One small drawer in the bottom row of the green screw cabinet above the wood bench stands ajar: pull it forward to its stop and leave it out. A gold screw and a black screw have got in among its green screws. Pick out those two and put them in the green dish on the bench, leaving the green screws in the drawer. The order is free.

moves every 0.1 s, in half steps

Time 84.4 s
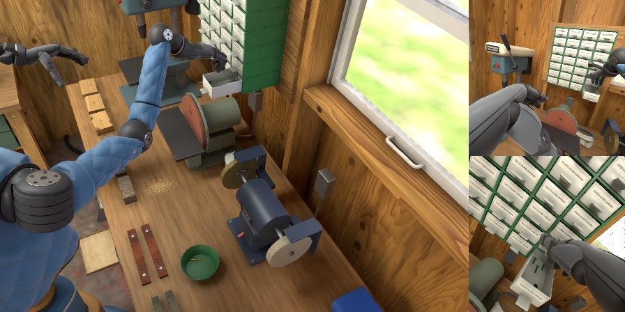C546 R480687524518598508589480542000t567595579i527581605m506584611r484579606e435684443 L375682514573566479459516410096t517513622i529394624m506393625r482393621e281709476

Rt495432540i501520518m500514511r502475487
Rt458411538i502524510m500519511r502466469
Rt446426522i501510504m500513507r502473467
Rt454455505m500507503r501486476
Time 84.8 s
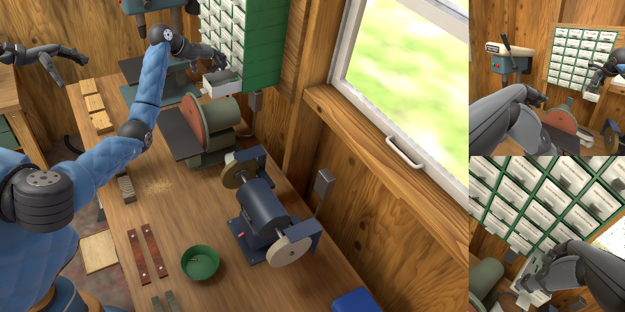C546 R480687524518598508589480542081t542508625i529607623m506604624r487545578e435684443 L376681514573566479459516410096t517513622i529394624m506393625r482393621e281709476

Rt477479497i500500501m500503501
Rt489492497r500499496
hold
Rt497502501i500498501m500497500
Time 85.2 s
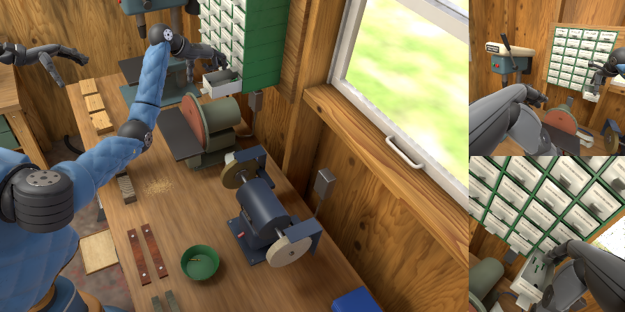C546 R480687524518598508589480542096t518488622i529605624m506606625r487540568e435684443 L376681514573566479459516410096t517513622i529394624m506393625r482393621e281709476

R499502496t499508502i499493501m500491500r500500499
R499506496t499514502i499488501m500488500
R499508496t500511501i499488500m500488500
R499508498t500508500i499489500m500488500
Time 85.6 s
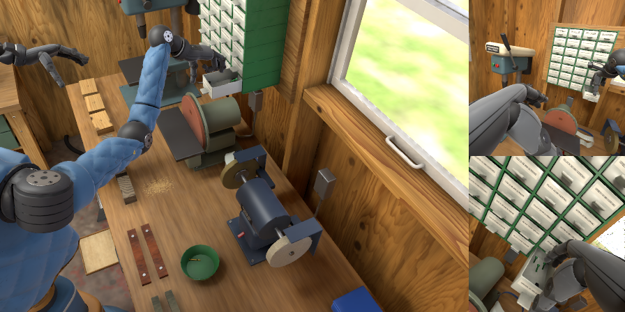C546 R480688524518598508589480542083t517496624i528595625m506596625r487540567e435685443 L375681514573566479459516410096t517513622i529394624m506393625r482393621e281709476

R499508498t500504500i499489500m500488500
R499508496i499488500m500488500
R499508496t500503498i499489500m500488500
R499508496t500507499i499489500m500488500
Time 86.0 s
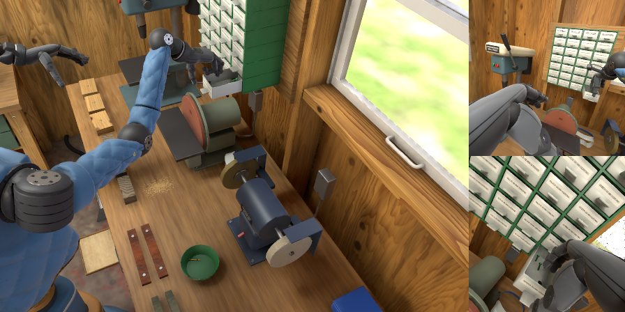C546 R480691525518598509589480542060t517503624i527580625m506580625r487540567e434687442 L375682514573566479459516410096t517513622i529394624m506393625r482393621e281709476

R499508496t500510500i499488500m500488500
R499508496t500511500i499494500m500495500
R499508498t500511500i500495500m500496500
R499508498t500511500m500498500
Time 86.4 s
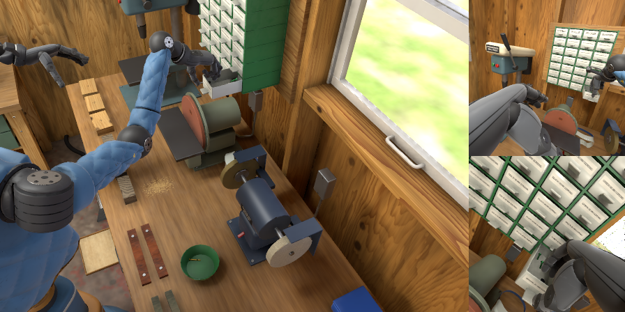C546 R480693525518598508589480542038t517516624i526570625m506570625r487540567e434688442 L375681514573566479459516410096t517513622i529394624m506393625r482393621e281709476

R499506496t500500499
R499504496t500503499i500497499m500497499r500500498
R501504496t500502500i500500499m500499500r500499500
R501504496t500505500r500500501
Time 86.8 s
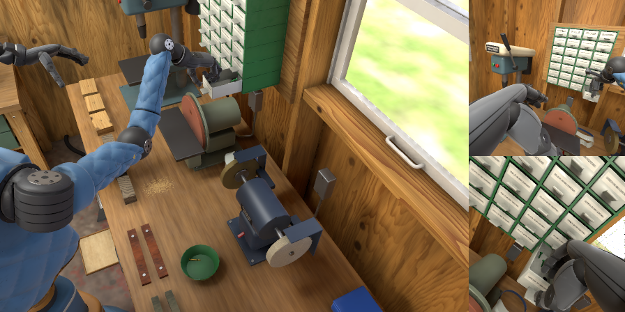C546 R480695525518598508589480542030t517520623i525567624m506567624r487540566e434689441 L375681514573566479459516410096t517513622i529394624m506393625r482393621e281709476

R499504496t500504500i500501500m500501500r500500501
R499504496t500502500m500499500
R499504496t500504499i500498500m500498499r500500497
R499504496t499500500i500501500m500501500r500500499
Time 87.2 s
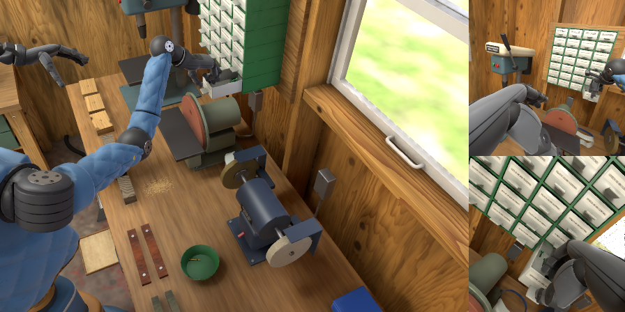C546 R480697525518598508589480542026t517524623i525567624m506567624r487540566e434690441 L375681514573566479459516410096t517513622i529394624m506393625r482393621e281709476

R499504496t500504500i500499500m500499500r500500499
R499504498t500500501i500501501m500502501r500500502
R499504498t500502500i500499500m500499500r500500501
R499502496t500499500i500501500m500501500r500500501
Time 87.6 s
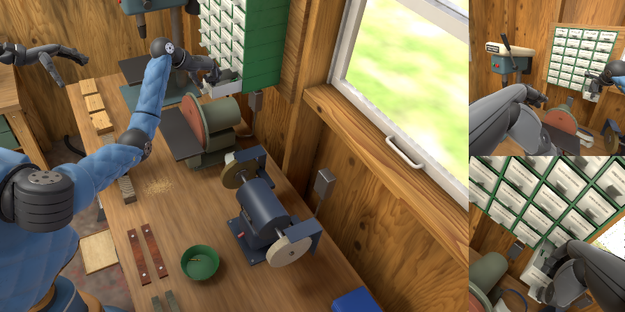C546 R480698525518598508589480542025t517526623i525568625m506567625r487540566e434691441 L375681514573566479459516410096t517513622i529394624m506393625r482393621e281709476

R499500496
hold
Rt500502500i500498500m500497500
Rt500504500i500496500m500495500
Rt500504500
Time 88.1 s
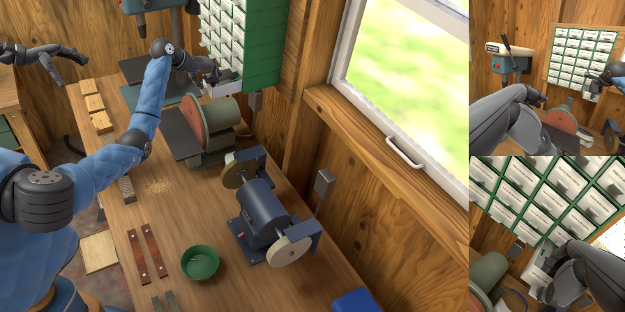C546 R480699525518598508589480542022t517527623i525566624m506565625r487540566e434691441 L375681514573566479459516410096t517513622i529394624m506393625r482393621e281709476

Rt500504500i500496500m500495500
Rt500503500i500496500m500495500
Rt500503500i500496500m500495500
Rt500503500i500496500m500495500
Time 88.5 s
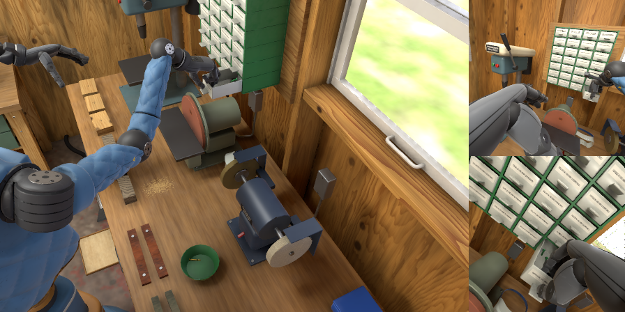C546 R480699525518598508589480542013t517531623i525562625m506560625r487540566e434691441 L376682514573566479459516410096t517513622i529394624m506393625r482393621e281709476

Rt500504500i500501500m500494500
Rm500494500
Rt500504500m500494499
Rt500504500m500498499
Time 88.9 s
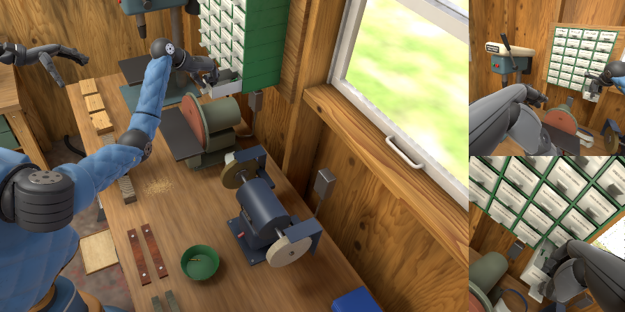C546 R480699525518598508589480542008t517535623i525563625m506556626r487540566e434691441 L376681514573566479459516410096t517513622i529394623m506393625r482393621e281709476

Rt500504500
Rt500504500
Rt500504500
Rt500499500i500499500m500497499
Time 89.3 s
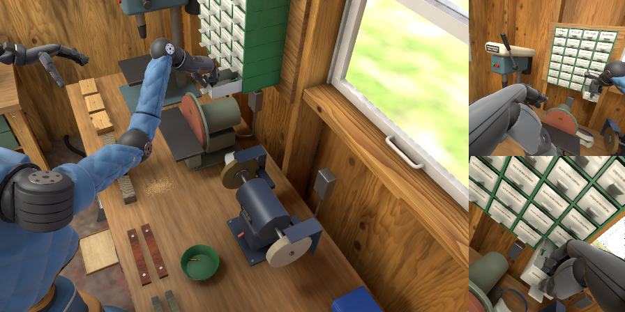C546 R480699525518598508589480542004t517539624i525564625m506556626r487540566e434691441 L376681514573566479459516410096t517513622i529394624m506393625r482393621e280709476

Rt500503498i500497499m500495497r500500499
Rr500500497
Rt501504499i500497499m500495498
Rr500500497
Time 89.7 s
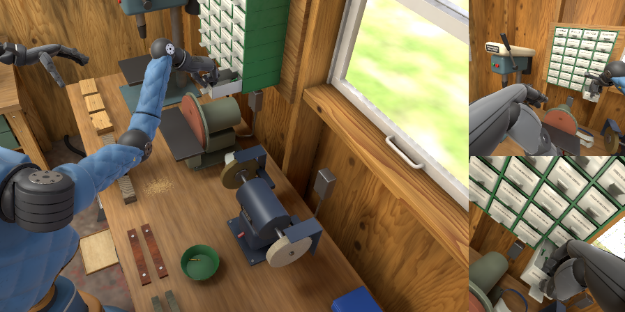C546 R480699525518598508589480542003t517539623i525562624m506555625r487540564e434691441 L376682514573566479459516410096t517513622i529394624m506393625r482393621e280709476

Rr500500497
hold
Rm500495498r500501498
hold
R499492496
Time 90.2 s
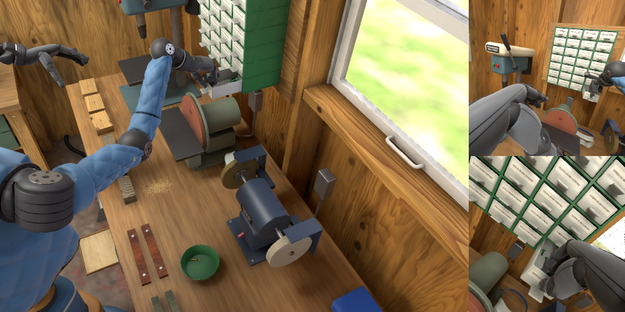C546 R480699525518598508589480542003t517540623i525562624m506556625r487541561e434691441 L376681514573566479459516410096t517513622i529394624m506393625r482393621e280709476

R499488496e507488502
R499484496
R496480495
R496480495
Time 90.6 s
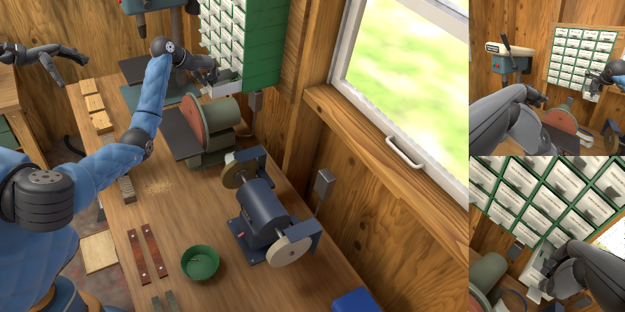C546 R480697525518598508589480542003t517539623i525562624m506555626r487541561e435690441 L376682514573566479459516410096t517513622i529394624m506393625r482393621e280709476

R497482497
R497484497
R497484497
R497486497t500504498i500499500r500500499
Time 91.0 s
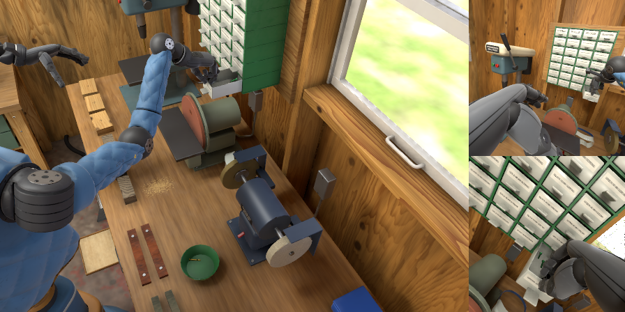C546 R480694525518598509589480542002t517540623i525561624m506554625r487541561e435688441 L376681514573566479459516410096t517513622i529394624m506393625r482393621e280709476

R496488495
R499488496i500499500m500499500
R499486496i500498500
R499480496
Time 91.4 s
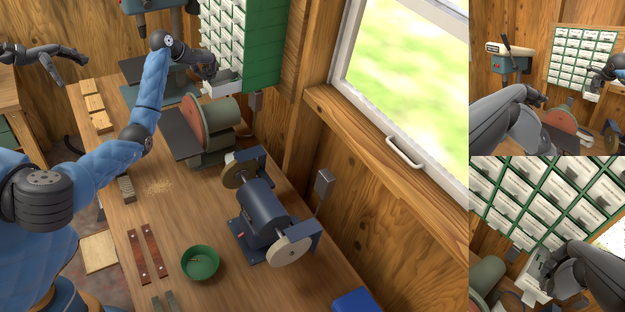C546 R480692525518598509589480542000t517541622i525562624m506552624r487541560e435687442 L375682514573566479459516410096t517513622i529394624m506393625r482393621e280709476

R498468494
R495454493t499502500i500498499
R493448494
R494466496
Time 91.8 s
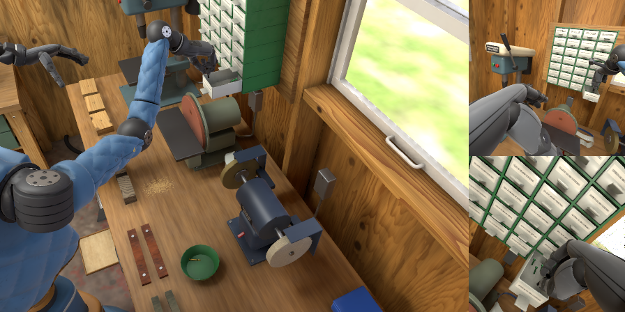C546 R479683524518598509589480542000t517541623i525561624m506552624r487541560e435682444 L376681514573566479459516410096t517513622i529394624m506393625r482393621e280709476

hold
R499498496
Rt501503499
R498498494
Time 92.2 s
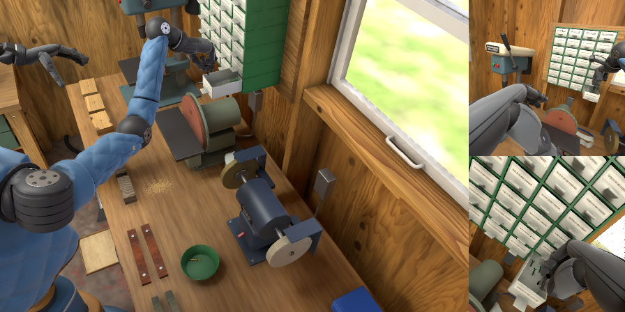C546 R479682524518598508589480542000t517541623i525561624m506552624r487541560e435681444 L376682514573566479459516410096t517513622i529394624m506393625r482393621e280709476

R491498486
R482500473501500497500
R463506452502500495500
R448510434502500495500e494570472
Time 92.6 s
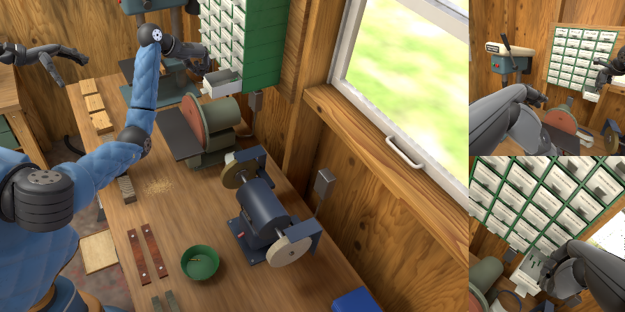C546 R473683517521597510588477542000t517542623i525561624m506552624r487541560e434689441 L376682514573566479459516410096t517513622i529394624m506393625r482393621e280709476

R440514422502500493500e494574466
R439518414504500492500
R446528411502500493500
R460538408501500496500
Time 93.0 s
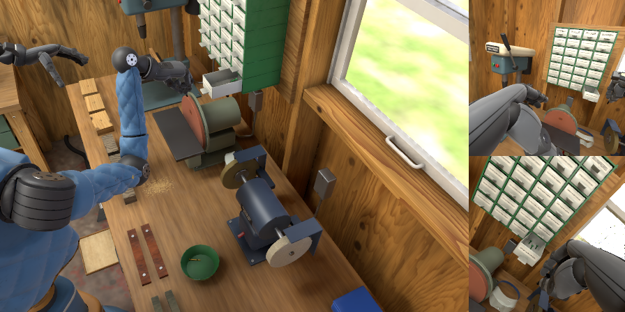C546 R461688499526596513586471541000t517542623i525561624m506552624r487541560e432706432 L375681514573566479459516410096t517513622i529394624m506393625r482393621e281709476

R481550407501500497500
R497558410499498498500
R508564412
R515566414500498500500
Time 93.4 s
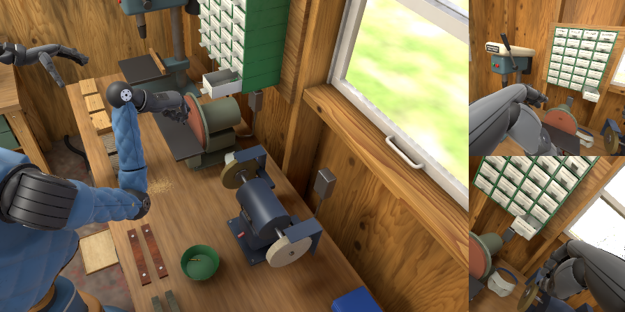C546 R461702480527595514585469543000t517542623i525561624m506552624r487541560e432722416 L375681514573566479459516410096t517513622i529394624m506393625r482393621e281709476

R518566415500496500500
R517566417
R515566418499498498500e484544391
R515564418e469540386
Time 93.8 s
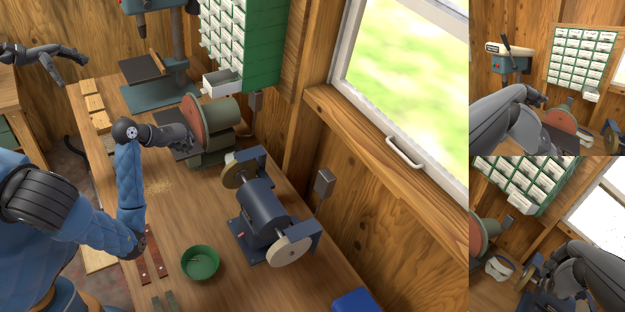C546 R464715464527595515584469544000t517542623i525561624m506552624r487541560e432733392 L376681514573566479459516410096t517513622i529394624m506393625r482393621e281709476

R514564416499498498500e471530379
R516566415499498498500e476518370
R516566415499498498500
R517566417502498499500
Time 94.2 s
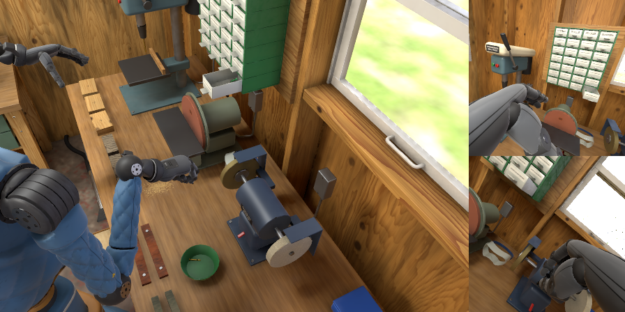C546 R468730446528595515583468546000t517542623i525561624m506552624r487541560e426737363 L376681514573566479459516410096t517513622i529394624m506393625r482393621e281709476

R515566418502498499500
R514566416499498498500e482464368
R515566418499498498500e479456378
R515568420501498497500t499502499i500497499m500501500e470452394
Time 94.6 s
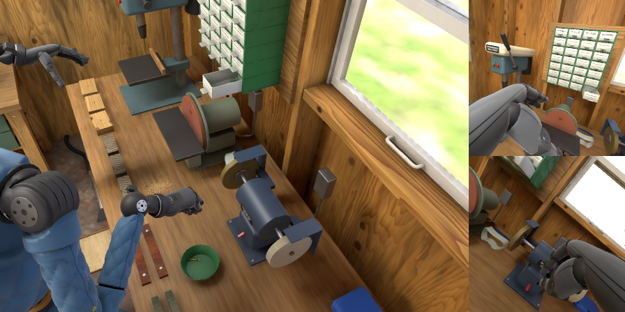C546 R472746426529594517581467548000t517542623i525561624m506552624r487541560e421730335 L376681514573566479459516410096t517513622i529394624m506393625r482393621e281709476

R513574425502498499500e462454414
R510582435500498500500e458462437
R509588448499498498500t500502500i500498500e459478464
R506594459t501502500
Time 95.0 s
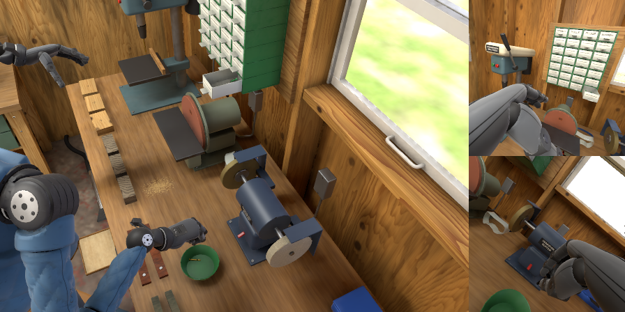C546 R474766413529594517580466549000t516542623i525561624m506553624r487541560e412722320 L376682514573566479459516410096t517513622i529394624m506393625r482393621e281709476

R504592471
R500584483m500499500e490506508
R500560494i500497499e507506506
R499536498e507506506
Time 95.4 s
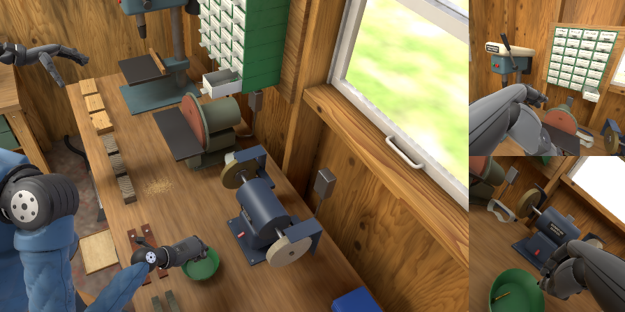C546 R475782410529594517580466549000t517542623i525561624m506552624r487541560e410723321 L376682514573566479459516410096t517513622i529394624m506393625r482393621e281709476

R499516498
Rt500503499
hold
R497496499
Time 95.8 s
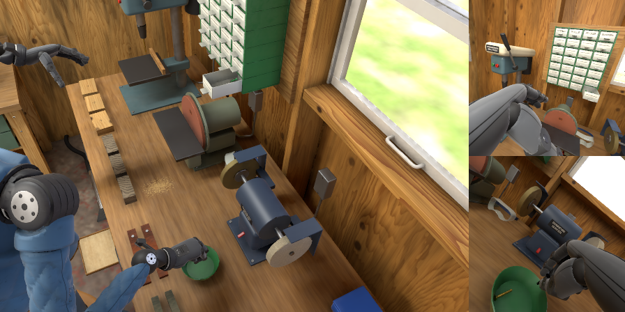C546 R475783410529594517580466549000t517542623i525561624m506552624r487541560e410723322 L376681514573566479459516410096t517513622i529394624m506393625r482393621e281709476

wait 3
R498498501
hold
hold
R499498498
hold
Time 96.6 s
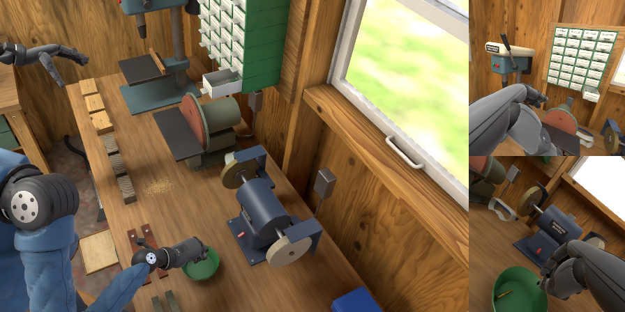C546 R475783411529594517580466549000t517542623i525561624m506552624r487541560e410723322 L376682514573566479459516410096t517513622i529394624m506393625r482393621e281709476

R499504498
R497518499
R497532499e505506507
R497544497e504508511
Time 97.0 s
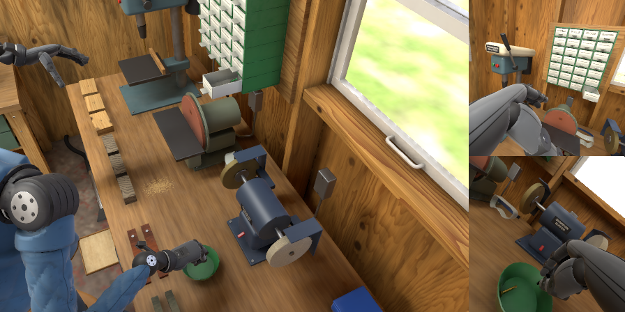C546 R475789411529594517580466549000t517542623i525561624m506552624r487541560e410724323 L376682514573566479459516410096t517513622i529394624m506393625r482393621e281709476

R497548497e499510515
R495544498e504510516
R497536499e505508513
R499530498e498510513
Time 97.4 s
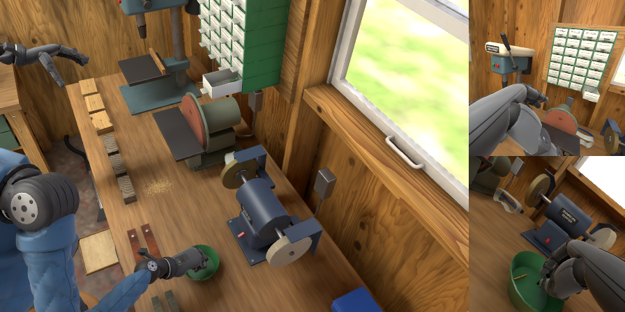C546 R474798410529594517580466549000t517542623i525561624m506552624r487541560e410726326 L376681514573566479459516410096t517513622i529394624m506393625r482393621e281709476

R499520498e495508510
Re497504503
hold
hold
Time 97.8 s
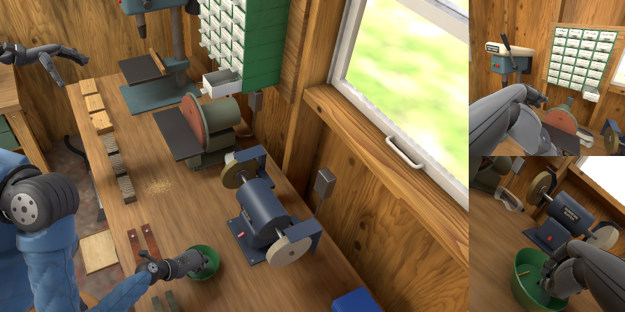C546 R474800410529594517580466549000t517542623i525561624m506552624r487541560e410728328 L376682514573566479459516410096t517513622i529394624m506393625r482393621e281709476

hold
Rt501501500i500499500
Rt500499500i500499500
Ri500501500m500501500
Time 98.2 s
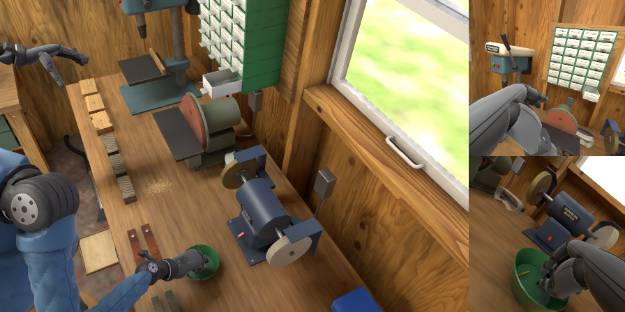C546 R474800410529594517580466549000t517541623i525561625m506552624r487541560e410728328 L376681514573566479459516410096t517513622i529394624m506393625r482393621e281709476

Rt500498500i500502500m500502500
Rt500498500i500503500m500503500
Rt500497500i500503500m500504500
Rt500490500i501509499m500515500r500499503
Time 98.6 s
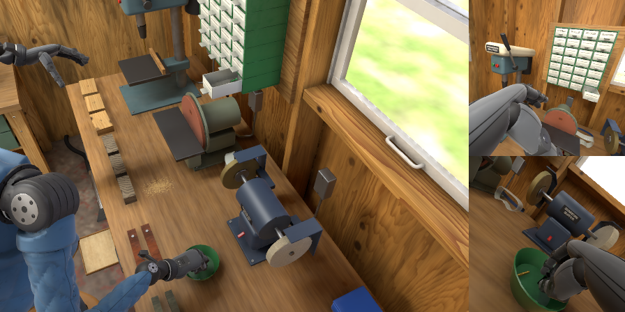C546 R475800410529594517580466549005t517538623i525565625m506555624r487541560e410728328 L376681514573566479459516410096t517513622i529394624m506393625r482393621e281709476

Rt500488501i501511500m500517500r500499505
Ri501511500m500516500r500499505
Ri500505500m500506500r500500504
R499492498i500498500m500498500
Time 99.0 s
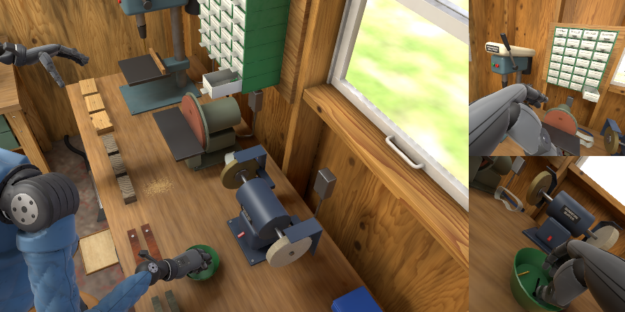C546 R475800410529594517580466549030t517528624i526576624m506572624r487540565e410728328 L376681514573566479459516410096t517513622i529394624m506393625r482393621e281709476

R499482498i500495500
R497468499i499494500m500496500r500500501
R497452499i499495500
R497436499i500496500
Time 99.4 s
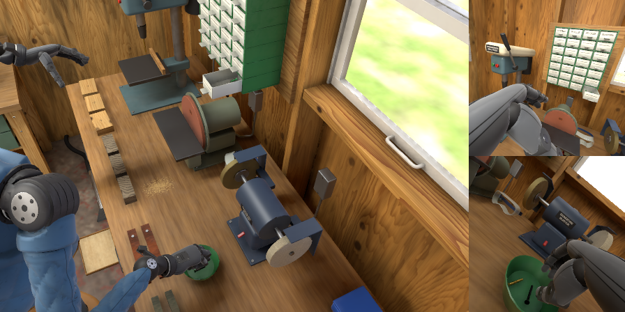C546 R474794410530594517580466549025t517527624i526570624m506567624r487540566e412725324 L376681514573566479459516410096t517513622i529394624m506393625r482393621e281709476

R499422498e524470468
R499410498t500493499i500505500m500506500e526468467
R499404498502498499500t500488499i501511500m500512500e531466467
R499408498t500483499i501516500m500517500e532468471
